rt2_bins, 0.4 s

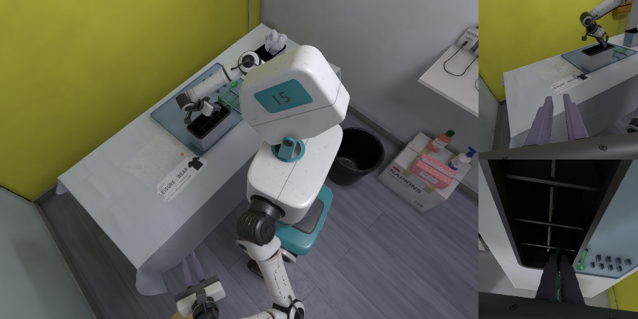R 510 -261 879, -14 -63 -77, 97 -22 0, 7. L 205 399 1047, 73 -53 -44, -59 -81 0, 20. Base. Camera -19 447 1990, 24 -40 -88, -88 -48 -1

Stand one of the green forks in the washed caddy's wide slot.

0 128 128 122 128 128 128 245 128 128 128 128 128 128 215 128 128 128
